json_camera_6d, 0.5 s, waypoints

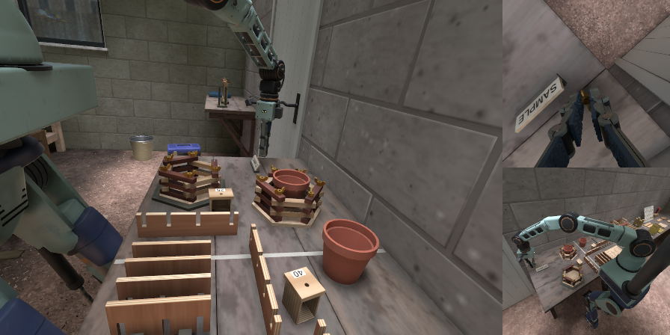R 46 -63 920, -8 92 38, 34 -34 88, 11. Base. Camera 334, 8 -92 -38
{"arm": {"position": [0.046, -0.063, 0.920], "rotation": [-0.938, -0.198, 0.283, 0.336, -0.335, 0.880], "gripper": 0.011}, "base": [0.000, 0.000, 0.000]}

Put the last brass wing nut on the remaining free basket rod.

{"arm": {"position": [0.031, -0.136, 0.854], "rotation": [-0.985, -0.136, 0.106, 0.149, -0.364, 0.919], "gripper": 0.006}, "base": [0.000, 0.000, 0.000]}
